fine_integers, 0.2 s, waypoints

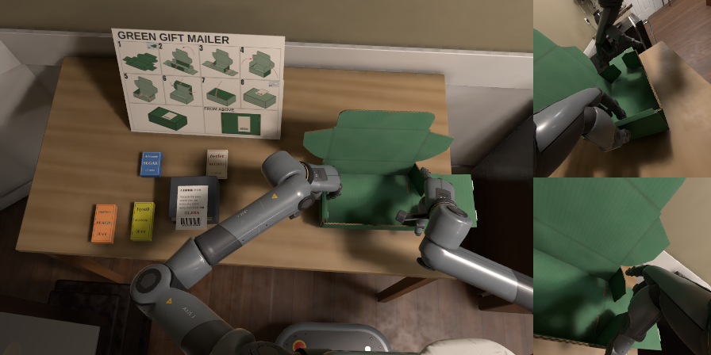R 483 -152 85, 2 1 -100, 96 -27 2, 96, tips 12 -30 113, 31 128 111, 6 44 75, -13 40 67. L 504 89 63, 0 -1 -100, -28 96 -1, 0, tips 16 -36 123, 25 -59 124, 6 -45 63, -14 -43 56. Base. Camera 124 204 1213, 35 2 -94, 3 -100 -2
48309,-15234,8466,25018,18878,299,9600,1240,-2996,11288,3148,12782,11144,560,4393,7466,-1312,4038,6650,50434,8910,6262,4365,-31053,193,0,1628,-3593,12262,2463,-5924,12372,560,-4532,6295,-1357,-4302,5640,0,0,0

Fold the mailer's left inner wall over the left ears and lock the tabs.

48156,-15181,7974,24960,18930,370,9600,1252,-3016,11277,3119,12770,11129,560,4395,7477,-1318,4037,6661,50437,8904,6271,4351,-31050,201,0,1977,-4943,11839,2367,-4269,11681,560,-4530,6304,-1353,-4359,5566,4,0,-2
